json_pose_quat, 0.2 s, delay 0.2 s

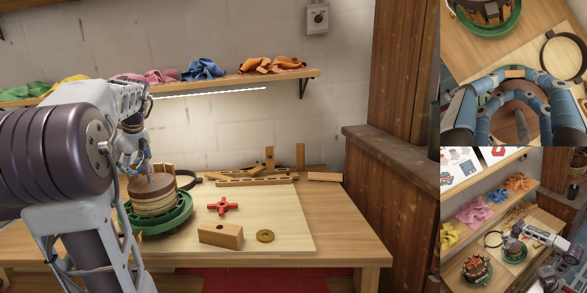R 635 137 182, 28 32 -90, 86 -51 9, 26, tips 18 -19 147, 18 23 147, -18 6 142, -18 -5 142. Base. Camera -54 -240 458, 94 14 -31, 11 -99 -11
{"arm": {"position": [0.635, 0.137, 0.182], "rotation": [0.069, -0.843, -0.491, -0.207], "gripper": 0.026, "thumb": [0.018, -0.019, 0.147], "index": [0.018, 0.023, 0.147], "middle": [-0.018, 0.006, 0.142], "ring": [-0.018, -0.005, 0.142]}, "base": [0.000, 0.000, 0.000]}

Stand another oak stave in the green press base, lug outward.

{"arm": {"position": [0.635, 0.137, 0.178], "gripper": 0.011, "thumb": [0.018, -0.001, 0.139], "index": [0.018, -0.003, 0.137], "middle": [-0.018, -0.004, 0.137], "ring": [-0.018, 0.005, 0.138]}}
